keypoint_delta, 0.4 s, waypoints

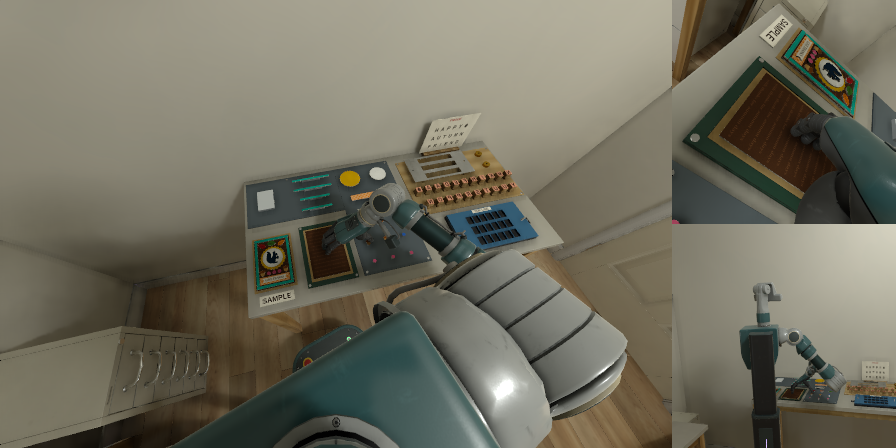R 40 651 288, 7 100 2, -97 7 -23, 96, tips 15 -25 116, 21 118 117, 4 118 117, -12 119 114, -28 113 96. Base. Head -28 60. Camera 666, 0 87 49, 100 0 0

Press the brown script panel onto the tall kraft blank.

R499480512489506495488494495t500499499i500500500m500500501r500500500l499502498 B500500500
